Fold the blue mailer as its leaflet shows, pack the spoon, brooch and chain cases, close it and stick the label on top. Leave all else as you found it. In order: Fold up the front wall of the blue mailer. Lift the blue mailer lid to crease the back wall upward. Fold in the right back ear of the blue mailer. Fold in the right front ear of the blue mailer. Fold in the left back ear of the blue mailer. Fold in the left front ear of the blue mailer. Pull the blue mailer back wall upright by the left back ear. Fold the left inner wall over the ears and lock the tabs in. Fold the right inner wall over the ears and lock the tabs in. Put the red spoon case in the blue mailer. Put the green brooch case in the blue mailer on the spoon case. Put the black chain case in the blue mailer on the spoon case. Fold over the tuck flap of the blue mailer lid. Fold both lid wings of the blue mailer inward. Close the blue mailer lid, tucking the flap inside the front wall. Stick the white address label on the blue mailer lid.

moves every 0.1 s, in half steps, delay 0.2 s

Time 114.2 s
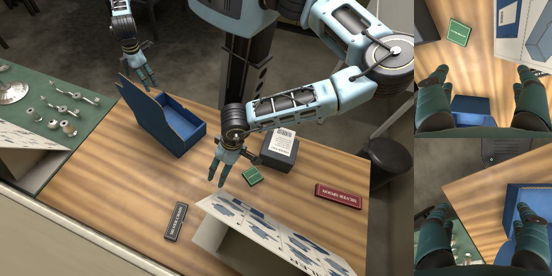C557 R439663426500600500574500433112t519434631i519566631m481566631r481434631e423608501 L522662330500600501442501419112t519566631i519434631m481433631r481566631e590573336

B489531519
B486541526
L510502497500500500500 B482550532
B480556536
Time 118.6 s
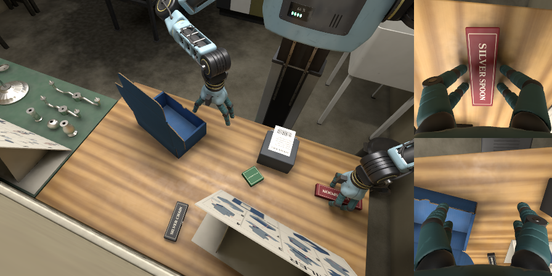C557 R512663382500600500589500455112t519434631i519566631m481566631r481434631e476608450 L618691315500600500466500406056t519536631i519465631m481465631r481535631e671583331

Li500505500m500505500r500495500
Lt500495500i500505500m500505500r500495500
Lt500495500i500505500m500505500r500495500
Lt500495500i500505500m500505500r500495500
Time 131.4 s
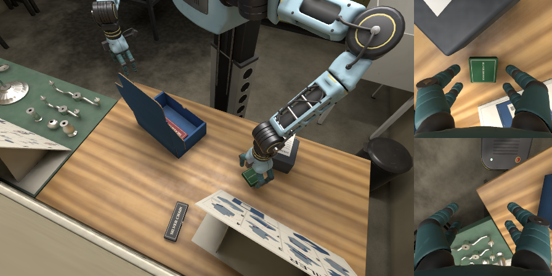C557 R419663448500600500562500421082t519451631i519549631m481549631r481451631e415608524 L547685333501600500550500413075t519546631i519455631m481455631r481545631e590571357

Lm500498500r500502500
hold
L500498502t500495500i500506500m500504500r500496500
Li500506500m500505500r500495500
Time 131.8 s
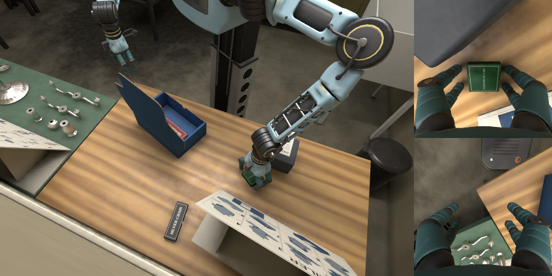C557 R419663448500600500562500421082t519451631i519549631m481549631r481451631e415608524 L547691334500600500550500413071t519544631i519457631m481456631r481544631e584571351

Lt500495500m500505500r500495500
Lt500495500i500505500m500505500r500495500
Lt500495500i500505500m500505500r500495500
Lt500495500i500505500m500505500r500495500
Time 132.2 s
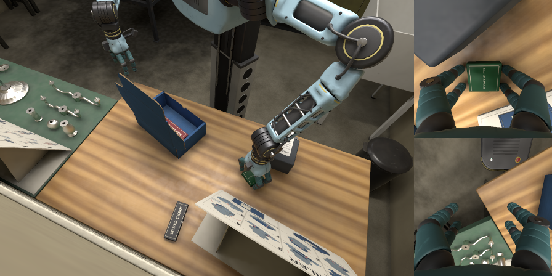C557 R419663448500600500562500421082t519451631i519549631m481549631r481451631e415608524 L547691334501600500550500413061t519539631i519462631m481461631r481539631e584571351

Lt500499500i500501500m500505500r500495500
Lt500501500m500505500r500500499
Lt500495499i500508499m500507499r500493499
Lt500489499i500516498m500514498r500485498
Lt500485498i500522496m500520496r500477496
Lr500479496
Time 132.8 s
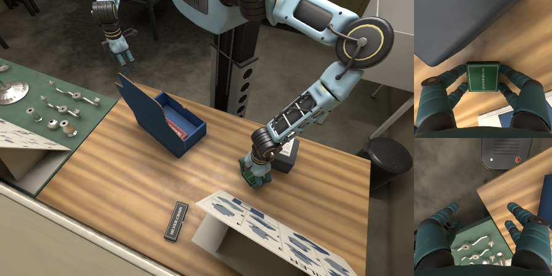C557 R419663448500600500562500421082t519451631i519549631m481549631r481451631e415608524 L547691334501600500550500413053t519535631i519465631m481466631r481535631e584571351

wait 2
Rt500503500i500496500m500496500r500504500 L500476502
Rt500509500i500486500m500486500r500514500 L500452504
Rt500502500i500499500m500499500r500501500 L491430509500504502500
Rt500509500i500487500m500487500r500513500 L480422518500512502500
Rt500501500i500499500m500499500r500501500 L456434531500524500500
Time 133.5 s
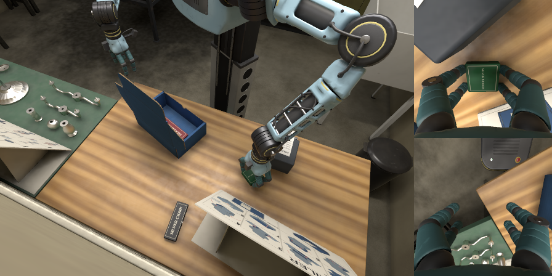C557 R419663447500600500562500421075t519454631i519545631m481545631r481455631e415608524 L547688334501600500550500413052t519533631i519466631m481466631r481534631e586570353

Rt500507500i500489499m500488499r500512499 L433452542500536500500e502500502
Rt500501500i500499500m500499500r500501500 L415468552500544500500e486514482
Rt500508500i500489499m500489499r500511499 L407476555500548500500
Rt500503500i500501500m500501500r500499500 L407476557500548500500
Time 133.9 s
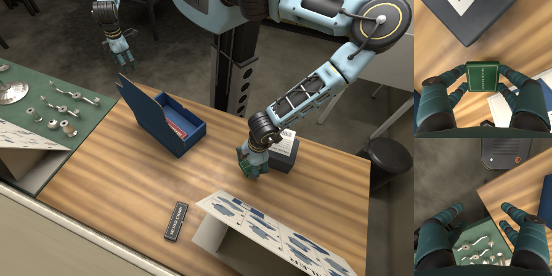C557 R419663448500600500562500421062t519460631i519538631m481538631r481463631e415608524 L541677338500600500540500408052t519533631i519466631m481466631r481534631e590567358

Rt500506500i500491499m500491499r500509499 L409476558500548500500
Rt500502500i500501500m500501500r500498500 L409476558500548500500
Rt500504500i500498500m500498500r500501500 L409476558500550502500
Rt500505499i500494499m500494499r500506499 L408478560502550502500
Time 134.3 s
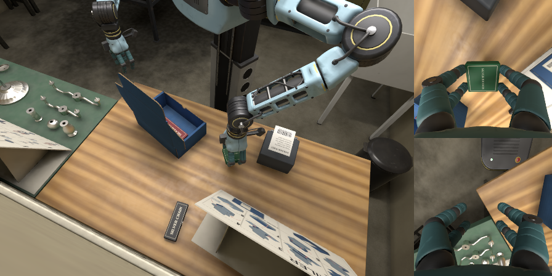C557 R419663448500600500562500421050t519465631i519532631m481532631r481469631e415608524 L526673347501600500514500401052t519533631i519466631m481466631r481534631e585570352

Rt500505500i500497500m500497500r500503500 L410478560502548502500
Rt500505499i500492499m500492499r500508499 L410478560502548500500
Rt500512498i500483496m500483496r500517496 L410478560500548500500
Rt500503500i500496500m500496500r500504500 L410478560500548500500
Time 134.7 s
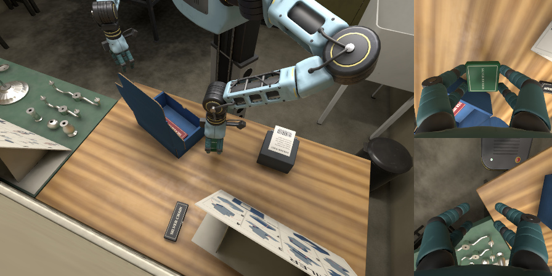C557 R419663448500600500562500421040t519471631i519527630m481527630r481473630e415608524 L511669356500600500486500401052t519533631i519466631m481466631r481534631e575575344

Rt500510498i500487497m500488497r500513497 L410480560500548502500e392526461
Rt500499501i500505502m500505502r500495502 L410480560500548502500
L413486558500548500500
L419504555500544500500
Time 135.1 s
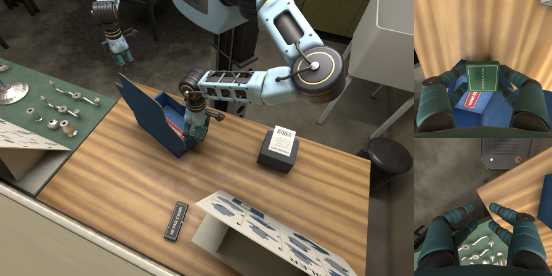C557 R419663448500600500562500421022t519479630i519517629m481517629r481483629e415608524 L496666366501600500459500409052t519533631i519466631m481466631r481534631e559580336

L430528548502538500500
L454564533502526502500
L478592518
L495596505
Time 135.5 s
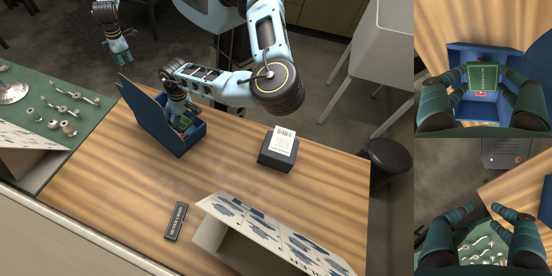C557 R419663448500600500562500421028t519478631i519522631m481522631r481478631e415608524 L482666375501600499437500422052t519533631i519466631m481466631r481534631e539584333

L502582500
R502500500 L504558498
L502540500t500490498i500516497m500515497r500485497
L502524500t500497499i500505499m500505499r500495499
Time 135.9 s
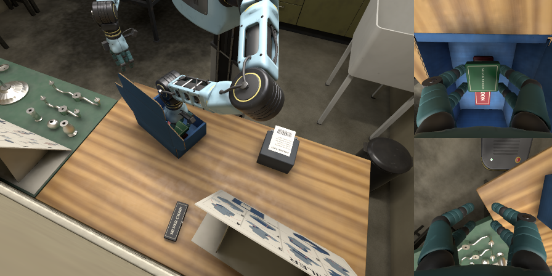C557 R419663448500600500562500421028t519478631i519522631m481522631r481478631e415608524 L479681377501600500433500426052t519533631i519466631m481466631r481534631e532591335

Lt500501500i500499500m500499500r500501500
Lt500503500i500497500m500497500r500503500
Lt500505500i500495500m500495500r500505500
Lt500508500i500493500m500493500r500507500
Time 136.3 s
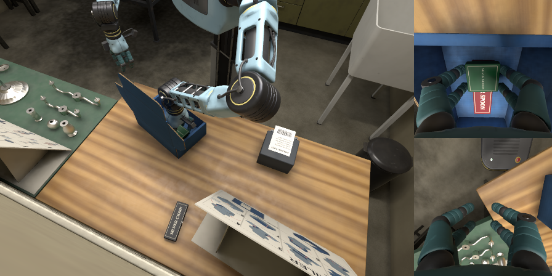C557 R419663448500600500562500421028t519478631i519522631m481522631r481478631e415608524 L479686377500600500433500426054t519535631i519464631m481465631r481535631e531593336

Lt500506500i500495500r500505500
Lt500503500i500498500m500497500
hold
hold
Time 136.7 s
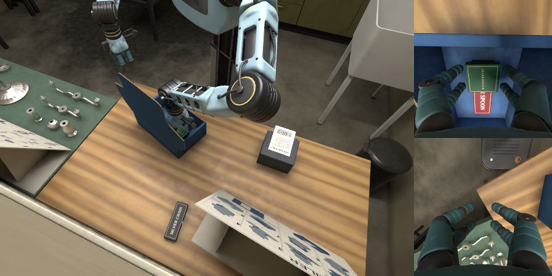C557 R419663448500600500562500421028t519478631i519522631m481522631r481478631e415608524 L479686377500600500433500426068t519542631i519458631m481459631r481541631e531594336

hold
hold
L504498500
hold
hold
L502500500
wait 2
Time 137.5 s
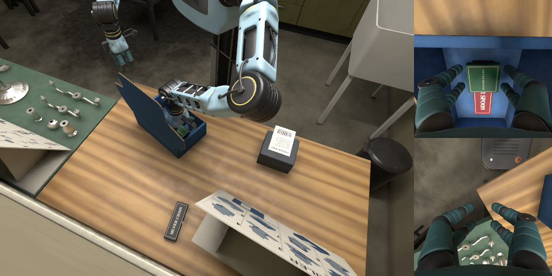C557 R419663448500600500562500421028t519478631i519522631m481522631r481478631e415608524 L479686377500600500433500426068t519542631i519458631m481458631r481542631e532593336

L502454500
L504410498500498500500t500496500i500504500m500504500r500496500
L520384486500488500500t500495500i500507500m500506500r500494500
L542392473500476498500t500496500i500503500m500503500r500496500
L562424457500464498500t500495500i500508500m500507500r500493500
L573456446500458498500t500500501i500499500m500500499r500501500
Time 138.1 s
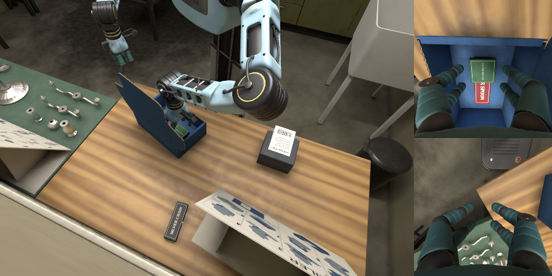C557 R419663448500600500562500421028t519478631i519522631m481522631r481478631e415608524 L480675376500600500434500425063t519539631i519461631m481461631r481539631e536589334

L578480441498454500500t500501500i500499500m500499500r500501500
L582490439498452500500
L582492441500450500500
L582492441500450500500
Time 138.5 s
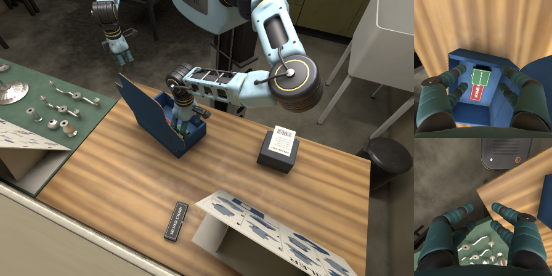C557 R419663448500600500562500421028t519478631i519522631m481522631r481478631e415608524 L490666368500600500452500412058t519537631i519463631m481463631r481537631e553582335

L580494441500450498500
L576494439498452498500
L564496435498452498500
L548498431498452500500
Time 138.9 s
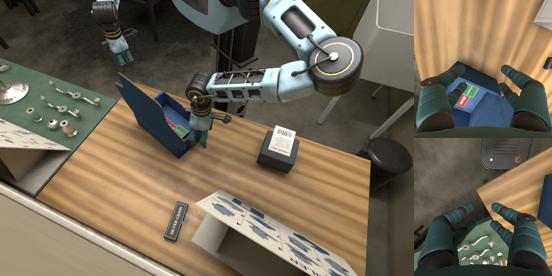C557 R419663448500600500562500421028t519478631i519522631m481522631r481478631e415608524 L503664358500600500479500402059t519538631i519463631m481462631r481538631e570576341

L525502422500450500500
L504506416500450500500
L482508411500452500500
L466510409498452500500
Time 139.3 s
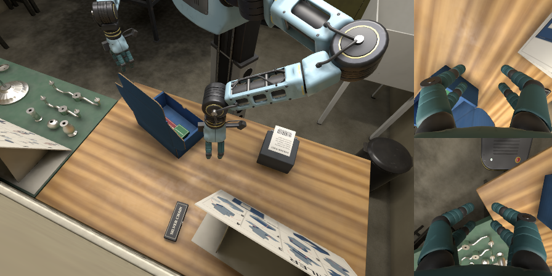C557 R419663448500600500562500421028t519478631i519522631m481522631r481478631e415608524 L512664346500600500506500400059t519538631i519463631m481462631r481538631e579572347

L456512416498452500500
L448510425498452500500
L443510439498452500500e438514464
L439508451498450500500e435514468
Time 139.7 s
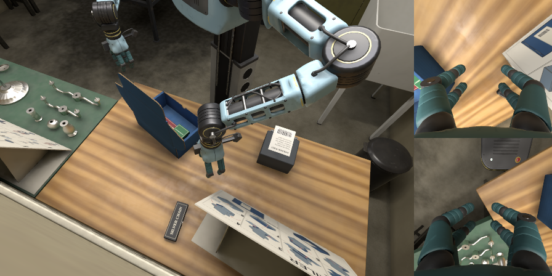C557 R419663448500600500562500421028t519478631i519522631m481522631r481478631e415608524 L508666331500600501534500406060t519538631i519463631m481462631r481538631e573574343

L434508460498450500500e433510470
L434508466498450502500e433512474
L436508466498452502500
L440510465498452502500
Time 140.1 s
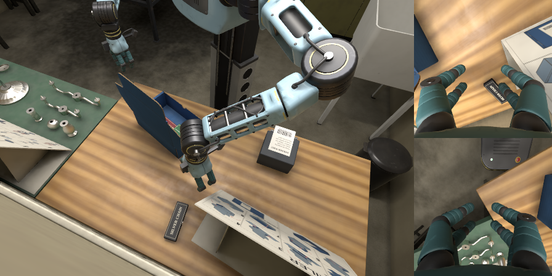C557 R419663448500600500562500421028t519478631i519522631m481522631r481478631e415608524 L498668322501600501559500419060t519538631i519463631m481462631r481538631e563577338

L449510458498452500500
L458512449498452500500
L471512440498452500500
L482514433498454502500
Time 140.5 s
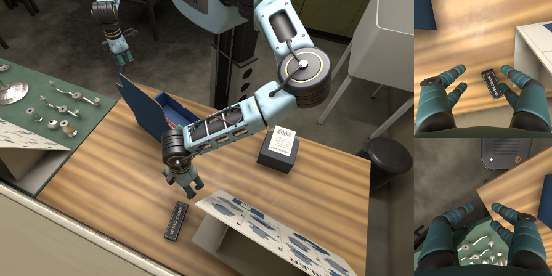C557 R419663448500600500562500421028t519478631i519522631m481522631r481478631e415608524 L487670316500600500579500438060t519538631i519463631m481462631r481538631e552579334

L490512434498458502500
L495510441498466502500
L499506462500478500500
hold
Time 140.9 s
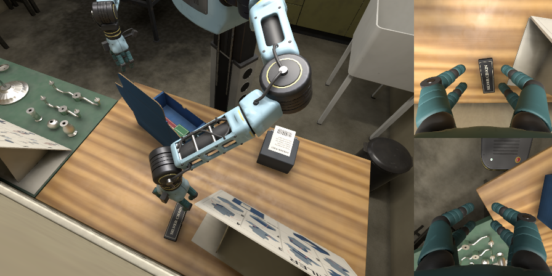C557 R419663448500600500562500421028t519478631i519522631m481522631r481478631e415608524 L483672305500600500592500461060t519538631i519463631m481462631r481538631e545581333

hold
hold
L502498502498500502500
hold
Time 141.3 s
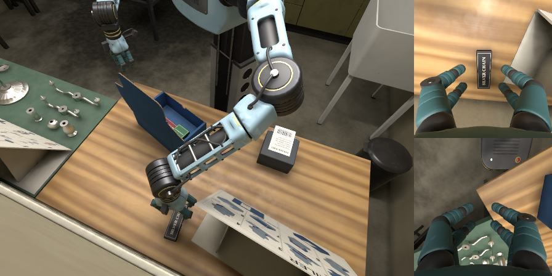C557 R419663448500600500562500421028t519478631i519522631m481522631r481478631e415608524 L483673300501600501596500471060t519538631i519463631m481462631r481538631e542583333

hold
hold
L498530498
L499560494
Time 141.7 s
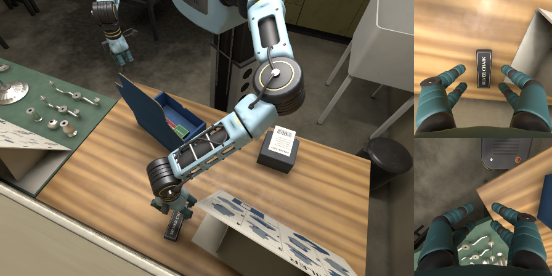C557 R419663448500600500562500421028t519478631i519522631m481522631r481478631e415608524 L483673300500600500596500471060t519538631i519463631m481462631r481538631e542583333

L499578492e453536505
L499576494i500501500r500499500
L498564498t500496500i500507500m500506500r500493500
L502550500t500497500i500502500m500503500r500498500
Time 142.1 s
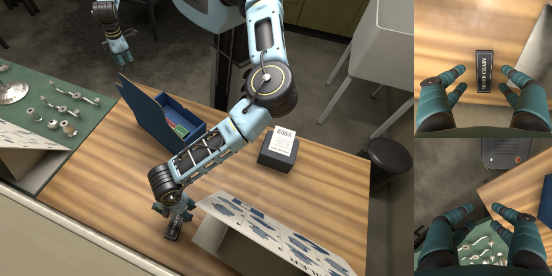C557 R419663448500600500562500421028t519478631i519522631m481522631r481478631e415608524 L482681299500600500596500471060t519538631i519463631m481462631r481538631e538586334

L502530502t500494500i500508499m500508499r500492499
L502514502t500500501i500499500m500499500r500501500
Lt500501500i500498500m500499500r500502500
Lt500495500i500505500m500505500r500495500
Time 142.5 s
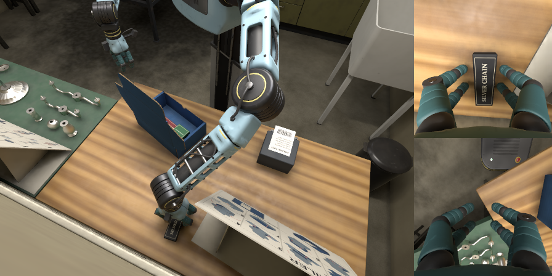C557 R419663448500600500562500421028t519478631i519522631m481522631r481478631e415608524 L482690299500600500596500471052t519535631i519467631m481466631r481533631e533591335

Lt500495500i500505500m500505500r500495500
Lt500495500m500505500
Lt500495500i500505500m500505500r500495500
Lt500495500m500505500r500495500
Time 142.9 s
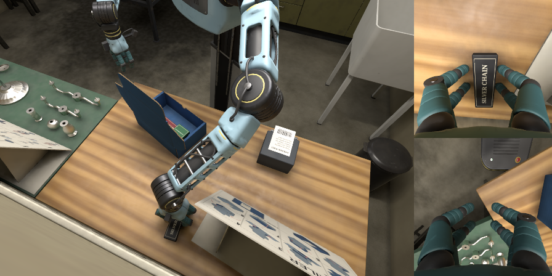C557 R419663448500600500562500421028t519478631i519522631m481522631r481478631e415608524 L482691299500600500596500471045t519531631i519470631m481469631r481530631e533591335

Lt500495500i500505500m500505500r500495500
Lt500499500i500501500m500501500r500499500
Lt500495499i500508498m500509498r500492498
Lt500490497i500516495m500516495r500484495
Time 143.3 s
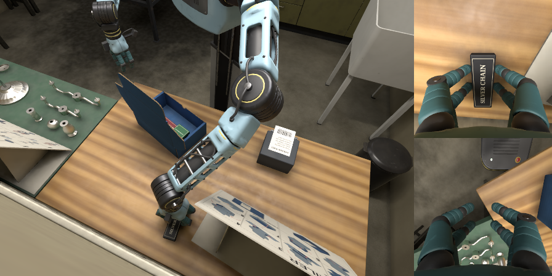C557 R419663448500600500562500421028t519478631i519522631m481522631r481478631e415608524 L482691299500600500596500471037t519526631i519473631m481473631r481527631e533591335

Lt500487495i500521493m500521493r500479493
Lt500487496i500520494r500480494
Lr500481494
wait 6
L502474504
L501450506500502500500
L502426518500508500500
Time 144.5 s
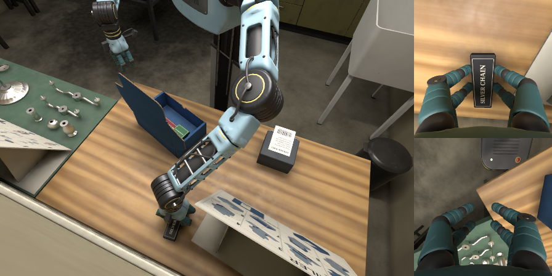C557 R419663448500600500562500421028t519478631i519522631m481522631r481478631e415608524 L482691299500600500596500471034t519525630i519475630m481475631r481525631e533591335

L502416536500516500500
L505418559500528500500
L507430575500540500500
L517446581500546498500
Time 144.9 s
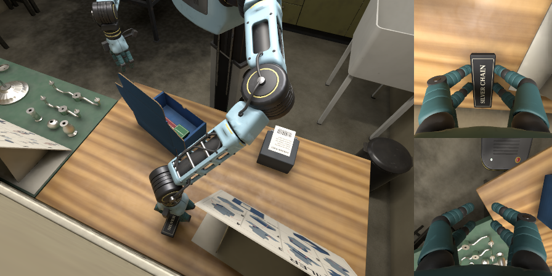C557 R419663448500600500562500421028t519478631i519522631m481522631r481478631e415608524 L482681301500600500594500467034t519525630i519475630m481475631r481525631e539586334

L527460576502550498500
L541470563502550498500
L554478553502550498500
L563482544502550500500
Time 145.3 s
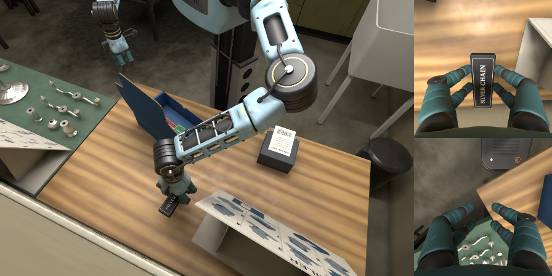C557 R419663448500600500562500421028t519478631i519522631m481522631r481478631e415608524 L484671313500600499584500446034t519525630i519475630m481475631r481525631e549580334

L568486538502550500500
L568488538502550500500
L567490542500550498500
L564488552500550498500
